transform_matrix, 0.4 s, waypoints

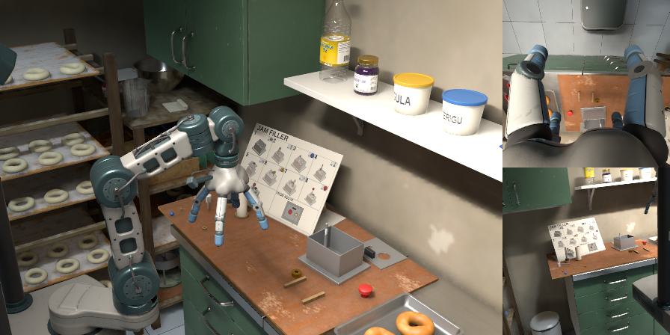R 422 -169 340, 0 0 -100, 70 71 0, 160, tips 0 -93 158, 93 0 158, 0 93 158, -93 0 158. Base. Camera -250 -1290 1117, 50 75 -43, 83 -55 0
matrix: -0.710 0.705 0.002 0.422 0.705 0.710 -0.003 -0.169 -0.003 -0.001 -1.000 0.340; gripper: 0.160; thumb: 0.000 -0.093 0.158; index: 0.093 0.000 0.158; middle: 0.000 0.093 0.158; ring: -0.093 0.000 0.158
base: 0.000 0.000 0.000

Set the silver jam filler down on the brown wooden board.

matrix: -0.710 0.705 0.002 0.423 0.705 0.710 -0.003 -0.169 -0.003 -0.001 -1.000 0.340
base: 0.056 0.001 0.048
